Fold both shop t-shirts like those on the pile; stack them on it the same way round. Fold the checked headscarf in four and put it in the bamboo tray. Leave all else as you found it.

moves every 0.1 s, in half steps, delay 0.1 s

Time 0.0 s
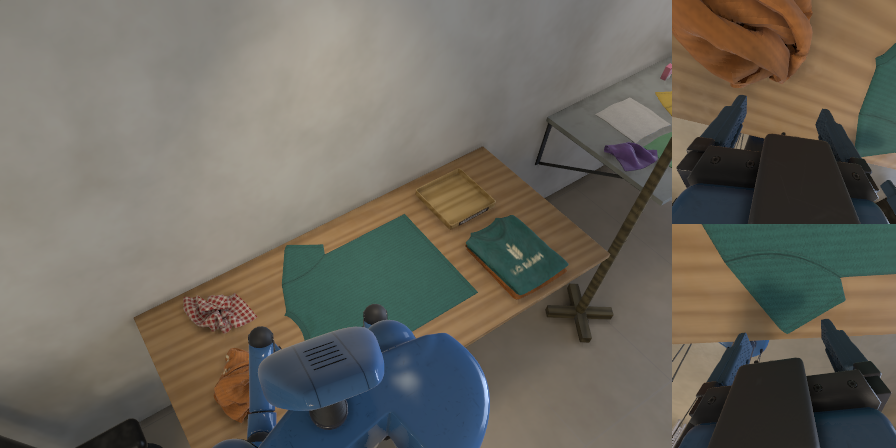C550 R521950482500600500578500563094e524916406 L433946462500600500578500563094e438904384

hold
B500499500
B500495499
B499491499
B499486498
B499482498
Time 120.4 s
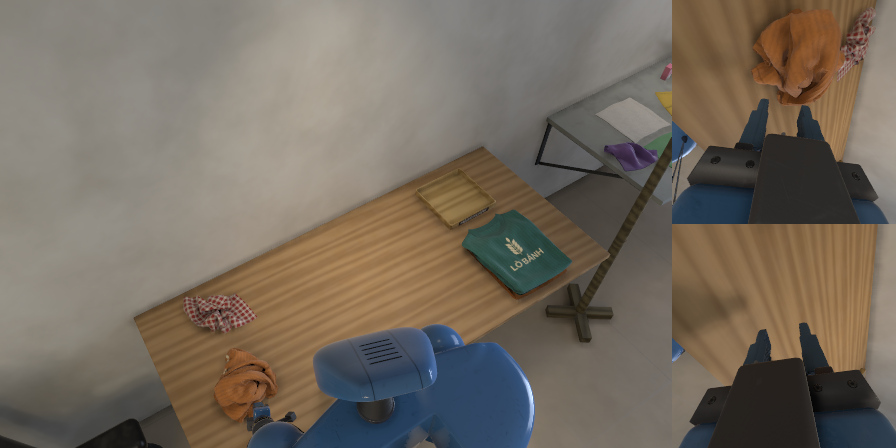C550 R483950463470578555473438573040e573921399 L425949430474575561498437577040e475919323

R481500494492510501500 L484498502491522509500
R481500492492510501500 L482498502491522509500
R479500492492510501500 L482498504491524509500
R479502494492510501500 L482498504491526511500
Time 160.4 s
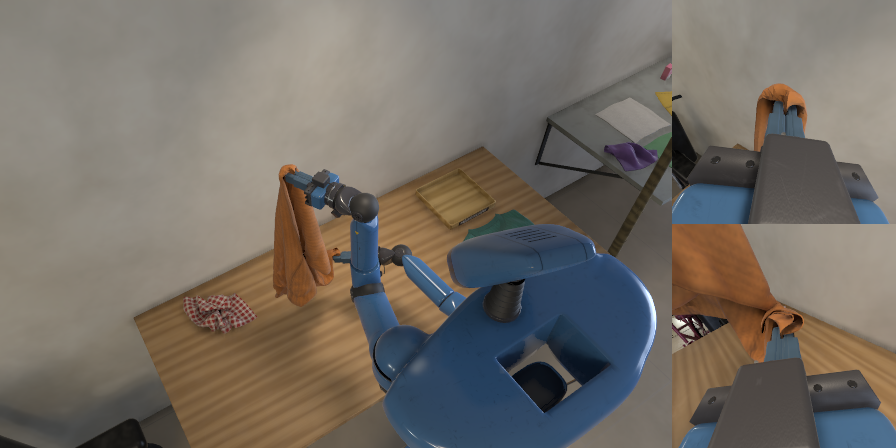C550 R489899548403519513513499599003e598892479 L462770519416501554554501584005e515847476

R521448512500512502500 L480550482498512496500
R523444514500512504500 L480554482498512496500
R523440514500514504500 L482558482498512496500
R525436514500514502500 L482562482498514498500
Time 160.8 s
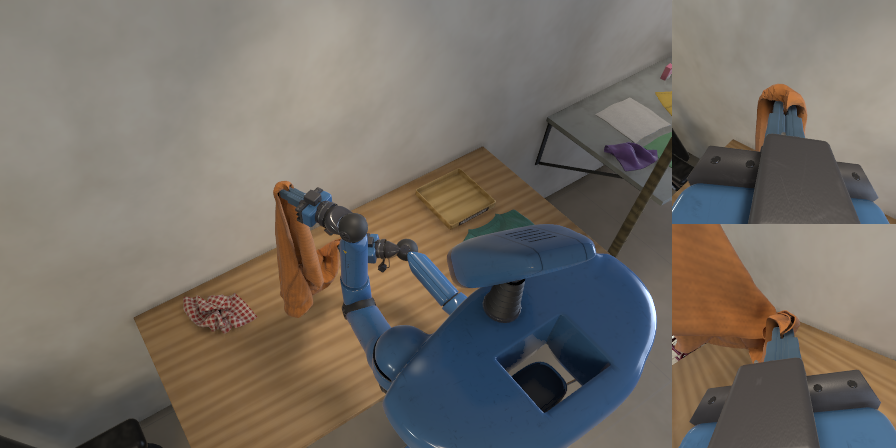C550 R494888550404517522522500597003e601894477 L458782515421504561561500579005e508857469

R525434514500514502500 L482562480498516498500
R525430514500516504500 L484566479498516496500
R527426513502516504500 L484570481498516496500
R529422513502518502500 L484574481498518496500
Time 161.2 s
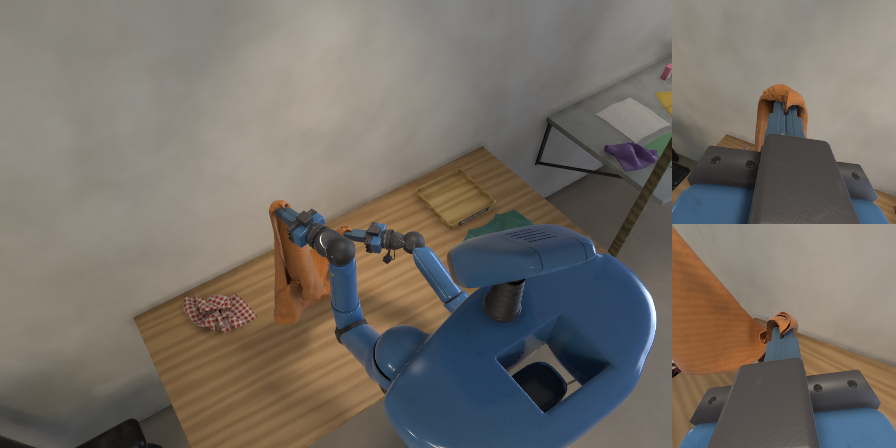C550 R500873553407515533533500594003e601894477 L454796511429507570570500571005e503869457

R530418515500518504500 L486576481496518496500
R529414513502518504500 L488580483494518497500
R532410515502520504500 L488586483494520497500
R532406515503522506500 L490590483496522496500
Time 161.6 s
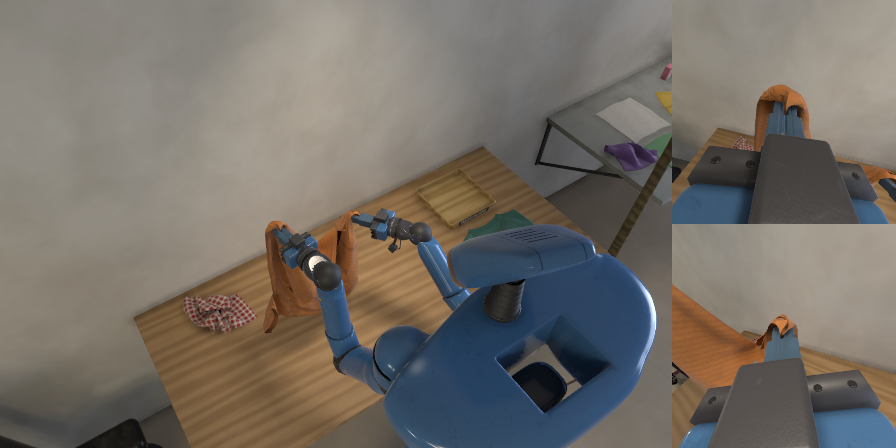C550 R507854557412512545546500589003e600893479 L451814507439512578579501561005e501881441

R533402513505522506500 L492592483493522495500
R531400511504522504500 L494592482493522495500
R529402511502522504500 L496590482494522497507
R525406510503522506500 L496584482494522497500
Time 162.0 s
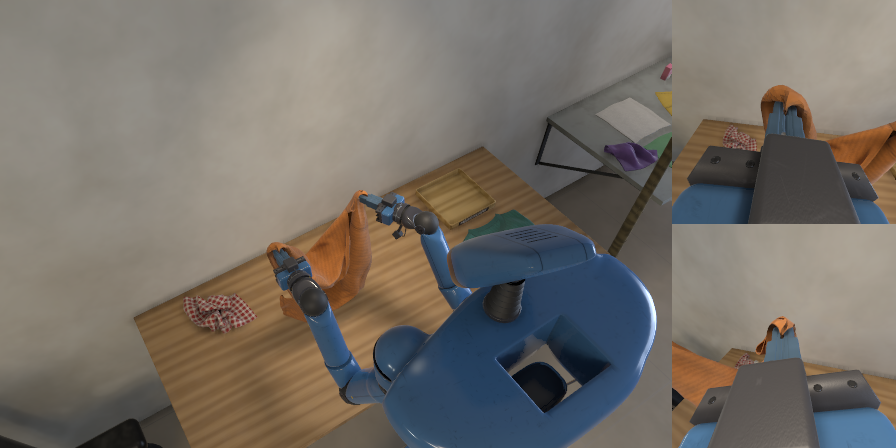C550 R513833560420508559559499580003e595890484 L449835503453517587588500547004e504891424

R521408506503520506500 L496580482494522497525
R516410502504518504500 L496574480496520498500
R514414503504516502500 L498566480496518498537
R512418501502514504500 L500560480496518498500
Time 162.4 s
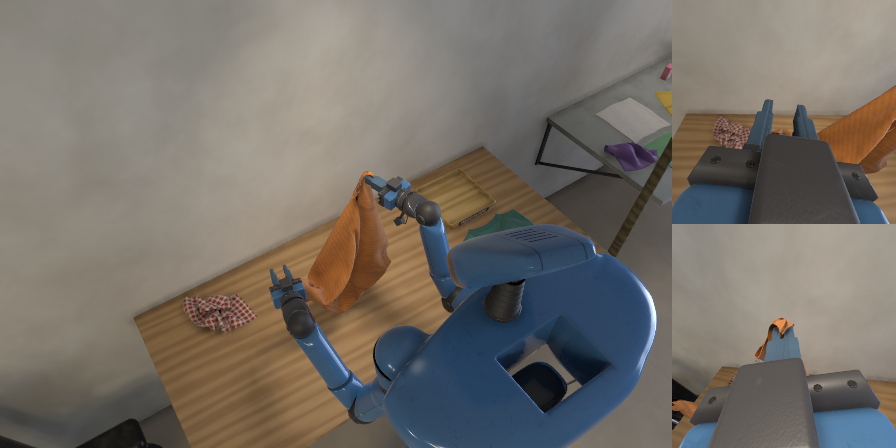C550 R518813561429505570570500571003e586882491 L448852499468522592594500533036e510896411

R510422501502512504500 L502558480496518498526
R508424499504512502500 L506558481496518498500
R508426497502512502500 L510558483498518500500
R506430497502512502500 L512560483498520500500
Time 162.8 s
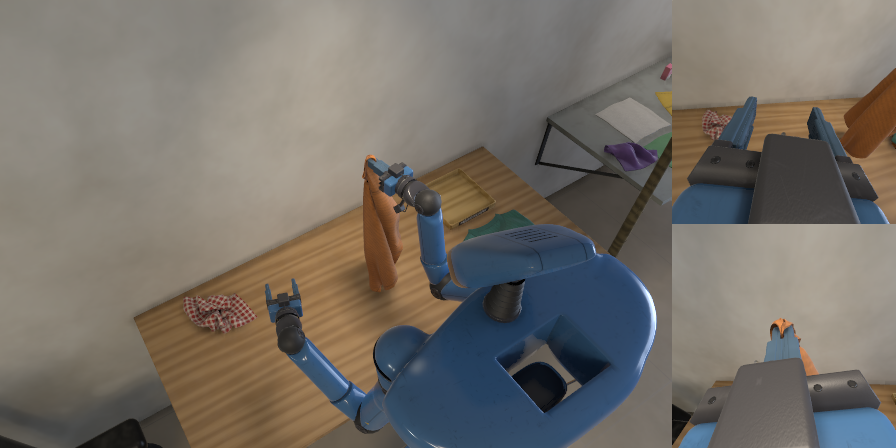C550 R520796561436502577577500564003e576872498 L449865495481524595598500520070e514898405

R506432497502512502500 L514558483496520500500
R506436497502510502500 L514556483496520500500
R506438497502510502500 L515556485498520500500
R506440497502510500500 L515554485498520500500
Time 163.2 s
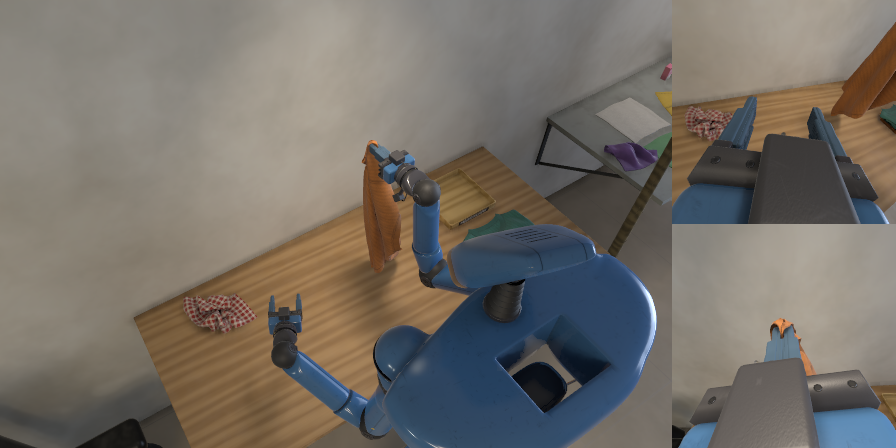C550 R521780561443500582582500557003e566859502 L452879491497526597600501503070e518899401

R506444497502510500500 L515552485498518500500
R506446497502510502500 L517550484498516500500
R506448497502510502500 L517548484498516500500
R504452496502508502500 L517544486496516500500
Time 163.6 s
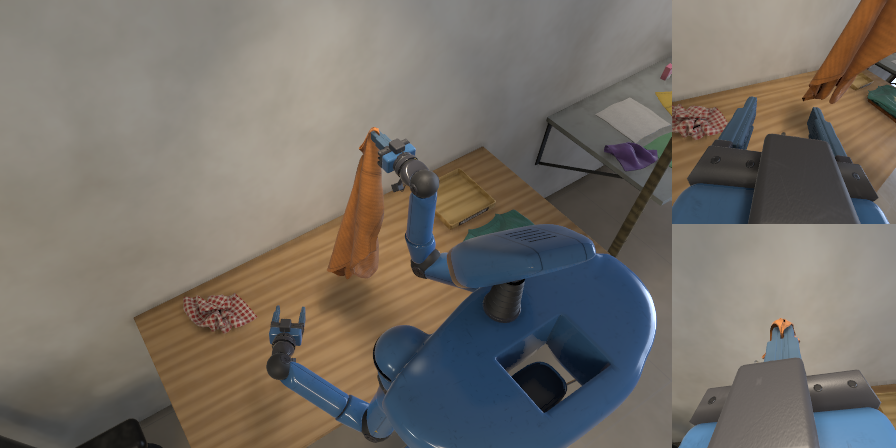C550 R522770561448499586586500552003e561851504 L455889488508527596600501491070e519899400

R504456498500508502500 L517544486496516500500
R506458499500508502500 L515542487498514498500
R504462498502506500500 L515538487498512498500
R502464496502506500500 L517536488498512500500
